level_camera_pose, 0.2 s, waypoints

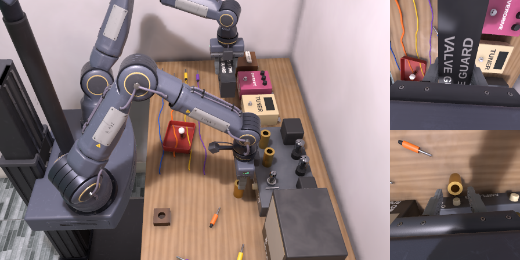R 129 958 655, 0 100 0, -4 0 100, 48. L 99 858 1046, 0 100 0, 100 0 4, 49. Base. Camera 1050, -1 75 66, 100 1 0
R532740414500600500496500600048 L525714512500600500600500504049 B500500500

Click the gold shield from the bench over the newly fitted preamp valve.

R532743414500600500496500600048 L525714512500600500600500504039
